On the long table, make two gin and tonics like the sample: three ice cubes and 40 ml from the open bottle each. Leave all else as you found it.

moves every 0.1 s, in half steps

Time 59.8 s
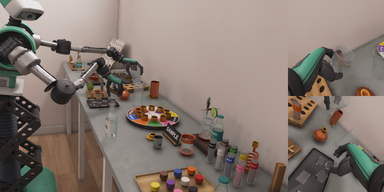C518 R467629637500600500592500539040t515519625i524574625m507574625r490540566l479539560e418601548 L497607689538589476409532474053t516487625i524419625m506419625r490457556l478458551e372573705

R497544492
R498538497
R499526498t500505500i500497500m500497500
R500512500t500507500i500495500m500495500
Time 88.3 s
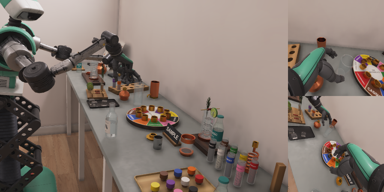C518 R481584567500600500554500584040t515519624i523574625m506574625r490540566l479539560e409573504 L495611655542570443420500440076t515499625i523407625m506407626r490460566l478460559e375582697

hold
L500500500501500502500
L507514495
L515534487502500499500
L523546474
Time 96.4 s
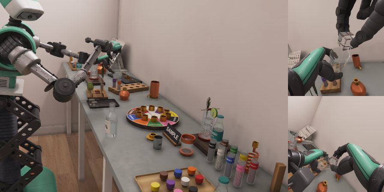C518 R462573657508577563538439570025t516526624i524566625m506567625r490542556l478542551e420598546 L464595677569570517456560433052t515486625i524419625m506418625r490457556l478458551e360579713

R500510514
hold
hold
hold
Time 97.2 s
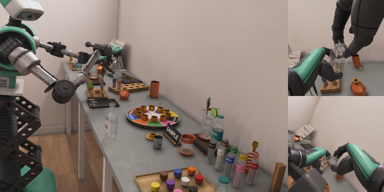C518 R461579663511577563539438568025t516526624i524566625m506567625r490542556l478542551e418600549 L464595677569570517456560433052t515486625i524419625m506418625r490457556l478458551e360579713

R500512510t500504500i500498500m500499500
Rt500499500i500501500m500501500r500499500
Rt500499500i500501500m500501500r500499500
R500498500t500499500i500502500m500502500
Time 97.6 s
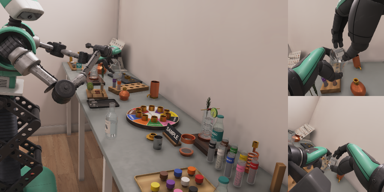C518 R461580664511577563539438568028t515524625i524568626m506568625r490542556l478542551e418601550 L464595677569570517456560434052t515486625i524419625m506418625r490457556l478458551e360579713

Rt500498500i500503500m500503500l500500501
Rt500495500i500506500m500506500r500498503l500499501
Rr500499506l501498505
Rr500499505l501499503
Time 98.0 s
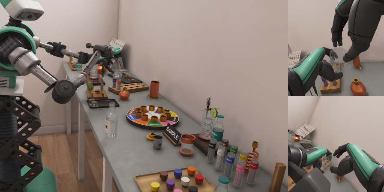C518 R462580664511577563539438568038t515520625i524573626m506574625r490540560l478540554e418601550 L464595677569570517456560433052t515486625i524419625m506418625r490457556l478458551e360579713

Rl501499505
R498494494r500500502l500499504
R496480483r500500502
R492472469497496500500r500500502
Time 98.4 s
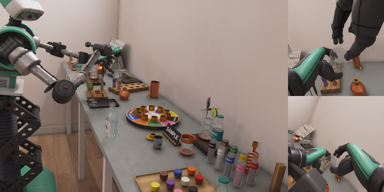C518 R461578662511577563539438568039t515520625i524574626m506574625r490540563l478539558e418601549 L464595677569570517456560433052t515486625i524419625m506418625r490457556l478458551e360579713

R490480458490490497500r500500502l501500501
R487496448485482496500r500500502
R485512437479474495500
R482522429477472495500
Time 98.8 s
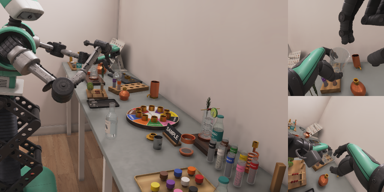C518 R458578649505584554526446580039t515520625i524574626m506574625r490540566l479539559e420596541 L464595677569570517456560433052t515486625i524419625m506418625r490457556l478458551e360579713

R481530428477470495500
R480538433477470495500
R479546439474470494500
R479556446474470494500
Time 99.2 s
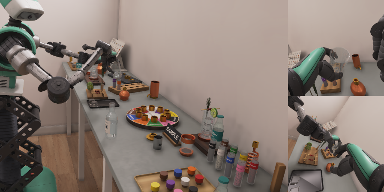C518 R455586636500591541507459591039t515520625i524574626m506574625r490540566l479539559e418593531 L464595677569570517456560434052t515486625i524419625m506418625r490457556l478458551e360579713

R477566457475470496500
R474572467475472496500
R471576476474472494500
R468578483474472494500
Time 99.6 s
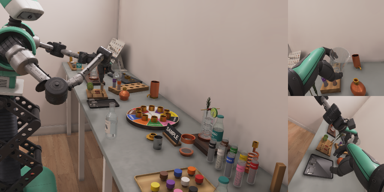C518 R448604627498598521482479596039t515520625i524574626m506574625r490540566l479539559e417594528 L464595677569570517456560434052t515486625i524419625m506418625r490457556l478458551e360579713

R465578485477472495500
R466576487477472495500
R471570491479474495500
R480560497482480495500
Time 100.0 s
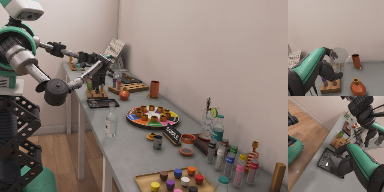C518 R442620624499600504463496593039t515520625i524574626m506574625r490540566l479539559e416595530 L464595677569570517456560433052t515486625i524419625m506418625r490457556l478458551e360579713

R490546500488488496500
R496530501494494499500
hold
R499502498
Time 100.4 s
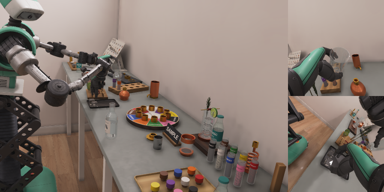C518 R441625624500600500459500591039t515520625i524574626m506574625r490540566l479539559e416597531 L464595677569570517456560434052t515486625i524419625m506418625r490457556l478458551e360579713

hold
hold
R498506501500492500500
R497516502500484500500
R498534504500484500500
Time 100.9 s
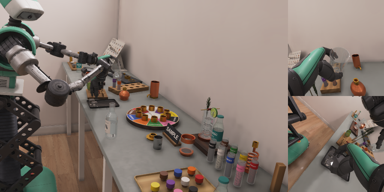C518 R441627624500600500454500589039t515520625i524574626m506574625r490540566l479539559e416597532 L464595677569570517456560434052t515486625i524419625m506418625r490457556l478458551e360579713

R500550503502490499500
R498548501
R499536498t500504500i500496500m500498501
R499518498t500506500i500494500m500495501
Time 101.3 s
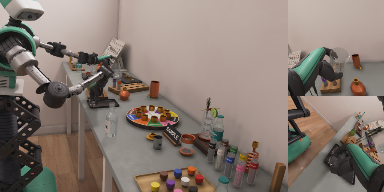C518 R441637624500600501450500586038t515520625i524573626m506574625r490540566l479539559e414600533 L464595677569570517456560433052t515486625i524419625m506418625r490457556l478458551e360579713

R499508498t500506500i500494500m500495500
Rt500505500i500493500m500494500
Rt500505500i500498500m500494500
R500498500t500500499i500499499m500494499
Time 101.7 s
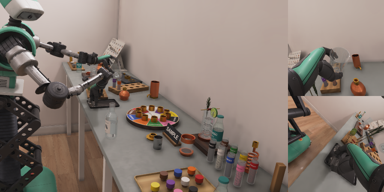C518 R441638624500600501450500587027t515525625i524568626m506568626r490540566l479539559e414600533 L464595677569570517456560433052t515486625i524419625m506418625r490457556l478458551e360579713

Rt500505499i499495499m500498499
Rt500511497i499492498m500497498r500501498l500500499
Rt501517496i499491498m500495498r500500497l500500497
R499494498t501517496i499491498r500500497
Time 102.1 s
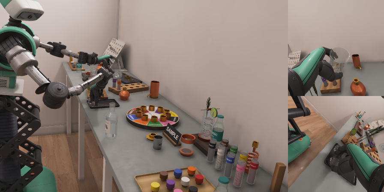C518 R441638624500600501450500587025t515526624i524566626m507567625r490540564l479539558e414600533 L464595677569570517456560433052t515486625i524419625m506418625r490457556l478458551e360579713

R499478498t502516496m499494498r500500497l501500497
R500458500r500500497
R507446503506506501500r500500497l501501498
R516440506511512502500r500500497l500500498
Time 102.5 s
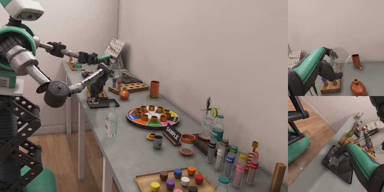C518 R441630624500600502451498587025t515526624i524566626m506567625r490540560l479540555e415598533 L464595677569570517456560433052t515486625i524419625m506418625r490457556l478458551e360579713

R530428508518518505500 Lt501469492i498515498m501516496
R538418512523522505500r500501498l500500498e507484493
R542416514525524504500
R543414516527524503500
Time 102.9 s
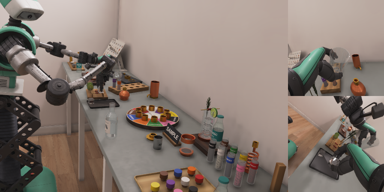C518 R449613628498598518466482592025t515526624i524566626m506567625r490541558l479540552e417595532 L464595677569570517456560434052t515486624i523419625m507418625r490457556l478458551e360579713

R540412516527524503500r500501499l500501499
R536412516525524504500
R529410521525524504500
R522410528525526504500r499501499l500501499
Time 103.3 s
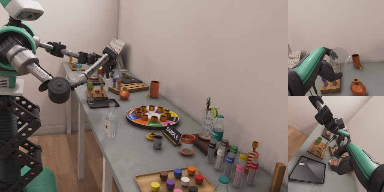C518 R457597632500594535482466592025t515526624i524566626m506567625r490542557l478541552e419594533 L464595677569570517456560433052t515486624i523419625m507418625r490457556l478458551e360579713

R513416542525526504500
R506422557527524503500
R502436569527524503500
R501452575525524504500
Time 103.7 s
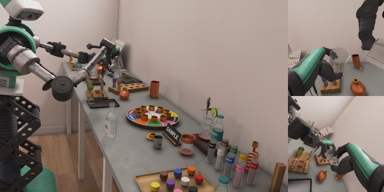C518 R460577645505584553502446584025t515526624i524566626m506567625r490542556l478542551e421594539 L464595677569570517456560434052t515486624i523419625m507418625r490457556l478458551e360579713

R502468569520520503500
R502484558516516501500
R500504542510510500500
R501514526507504500500
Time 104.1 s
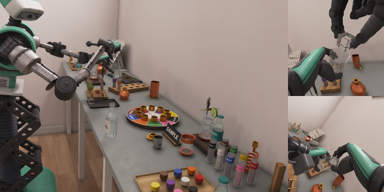C518 R460573658510578562513437577025t515526624i524566626m506567625r490542556l478542551e421596547 L464595677569570517456560433052t515486624i523419625m507418625r490457556l478458551e360579713

R501512512
hold
hold
hold
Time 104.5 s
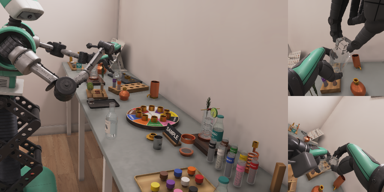C518 R461575660511577563513436576025t515526624i524566626m506567625r490542556l478542551e420597548 L464595677569570517456560434052t515486624i523419625m507418625r490457556l478458551e360579713

R500512510500502500500 Lt503469493
R502524520
R502526520
R502520516t502512497i499493498m500495498r500501500
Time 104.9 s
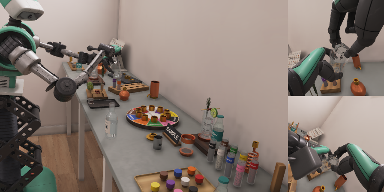C518 R461579663511577563514436576025t515526624i524566626m506567625r490542556l478542551e420598550 L464595677569570517456560433053t515486624i523419625m507418625r490457556l478458551e360579713

R501510509t501504499i500498499m500498499r500501500
R500504503t500499500i500501500m500501500r500499500
Rt500499500i500501500m500502500r500499500
Rt500499500i500502500m500502500
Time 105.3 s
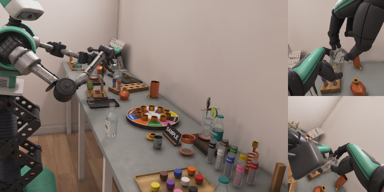C518 R461580664511577563514436576028t515524625i524568626m506568625r490542556l478542551e419599550 L464595677569570517456560434053t516486624i523419625m507418625r490457556l478458551e360579713

Rt500498500i500503500m500503500
Rt500494500i500508500m500506500r500500503l500499504
Rt500495500i500506500r500499504l500499503
Rr500499507l501498506
